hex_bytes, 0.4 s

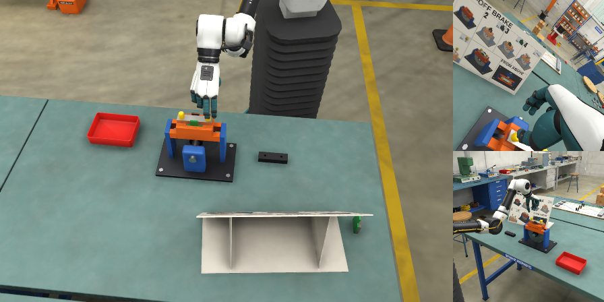R -37 821 785, 0 100 0, -12 0 -99, 33, tips 15 23 124, 24 71 125, 6 71 125, -10 40 66, -21 39 60. Base. Camera 1946, 0 79 61, 100 0 0

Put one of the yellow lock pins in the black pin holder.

7F97FD800800800800A6980080080080080080080080080080080080080080080066D6A684C
